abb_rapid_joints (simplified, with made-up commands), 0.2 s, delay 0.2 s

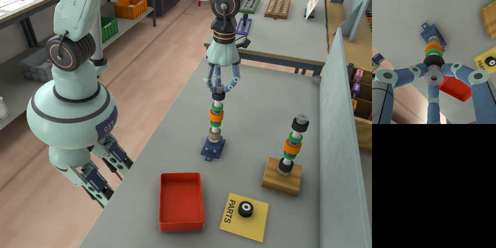R joints -2 14 95 0 62 67, 477 17 265, 0 0 -100, 43 -90 0, 24, tips 0 -20 146, 17 10 146, -18 10 146. Torso joints 267. Base. Camera 621 -718 745, -25 72 -65, 94 33 1
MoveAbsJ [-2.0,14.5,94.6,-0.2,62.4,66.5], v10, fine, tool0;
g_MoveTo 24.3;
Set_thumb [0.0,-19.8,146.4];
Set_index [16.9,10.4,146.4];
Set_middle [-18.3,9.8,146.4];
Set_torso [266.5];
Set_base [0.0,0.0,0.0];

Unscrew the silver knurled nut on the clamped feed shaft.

MoveAbsJ [-2.2,14.4,94.5,-0.6,62.4,18.6], v10, fine, tool0;
g_MoveTo 9.4;
Set_thumb [0.0,-12.6,143.3];
Set_index [7.7,2.9,141.4];
Set_middle [-6.7,4.9,141.6];
